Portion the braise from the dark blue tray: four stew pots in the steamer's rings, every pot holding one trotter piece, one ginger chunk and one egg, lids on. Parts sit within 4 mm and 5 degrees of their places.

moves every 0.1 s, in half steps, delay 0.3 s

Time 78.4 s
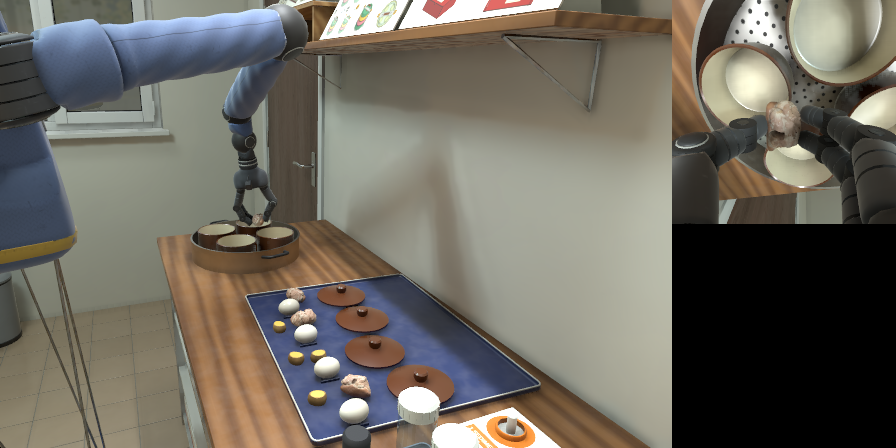C517 R437618651510598516401511497030t500473676i515526678m485526678e468480550

R482510578499470494500e435518556
R483524574501478494500e438534555
R485546552501488496500e468568534
R493560523e492582519
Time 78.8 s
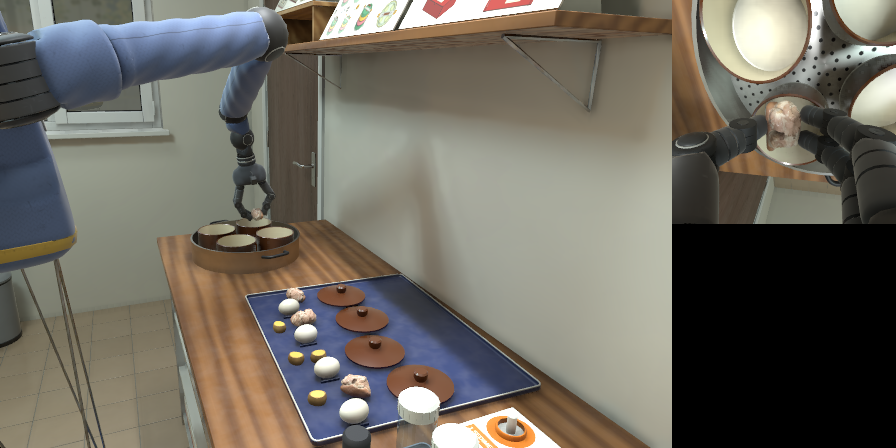C517 R434618667511598517406516470030t500473676i515526678m485526678e456480561

R500552502
R499530496
R498510498
hold
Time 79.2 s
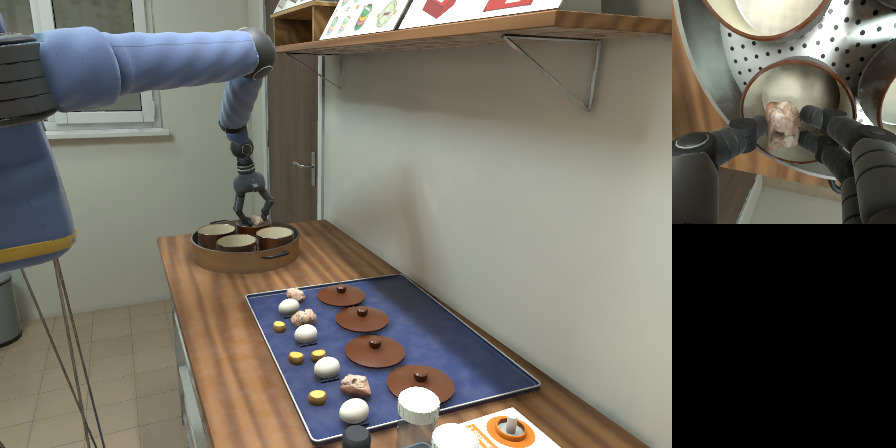C517 R432628677512598517409517463030t500473676i515526678m485526678e448491569

hold
hold
R500498500t500510497i500493498m500492498
R502498502t500503499i500498499m500497499
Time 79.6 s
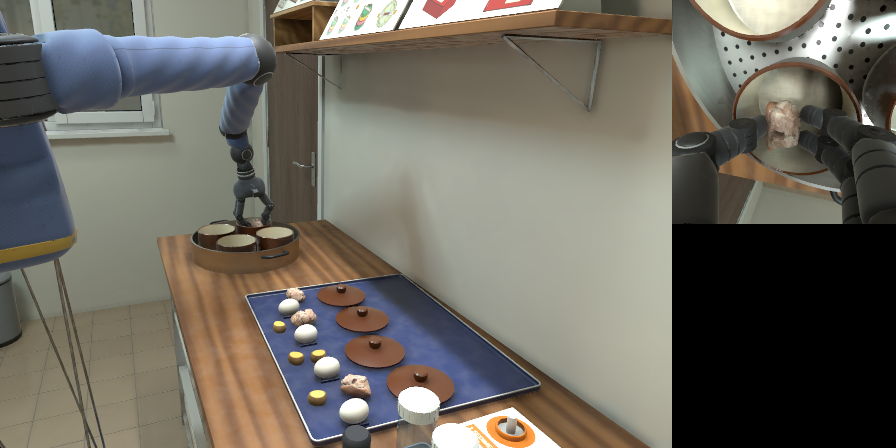C517 R432631676512598518409518463030t500473676i515526678m485526678e448494569

Rt500499500i500501500m500501500
Rt500498500i500502500m500502500
Rt500497500i500503500m500503500
Rt500496500i500504500m500504500
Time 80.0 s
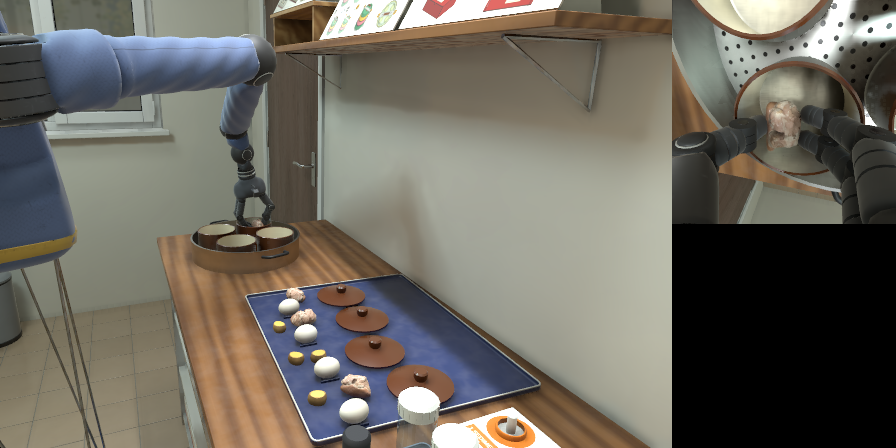C517 R433631677512598518409518463032t500472677i515527678m485526678e448494569

Rm500504500
Ri500502500
R498498500
hold
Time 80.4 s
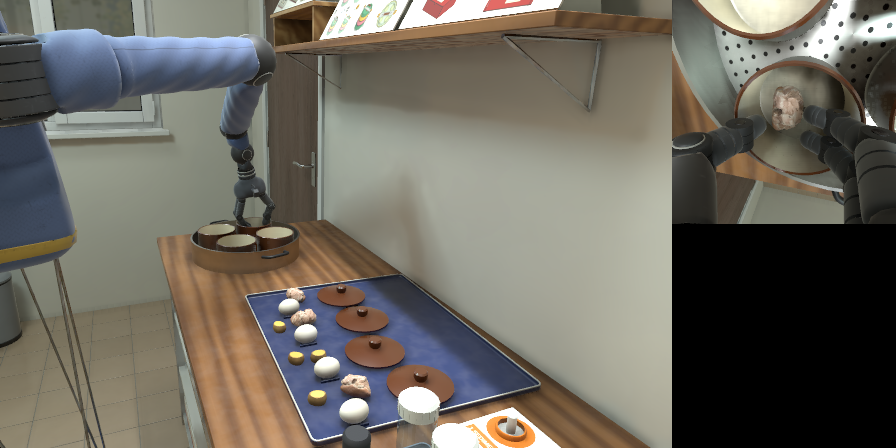C517 R433631677512598518409518463039t500469677i515530678m485530679e448494569

R496492499
R496462499
R500432492
R514428460
R526450426497500504500
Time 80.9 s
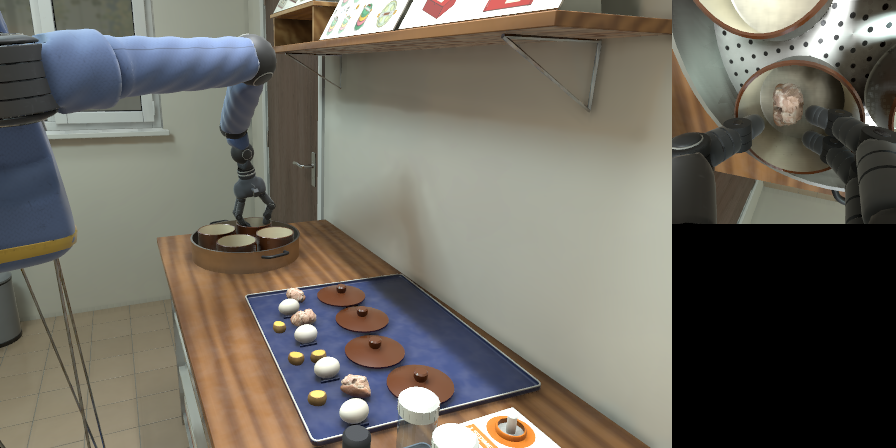C517 R433630677512598518409518463042t500467677i515532678m485532679e448494569

R536474403495500505500
R540492394493502505500e567478434
R539500390493502503500
R537498389493500503500
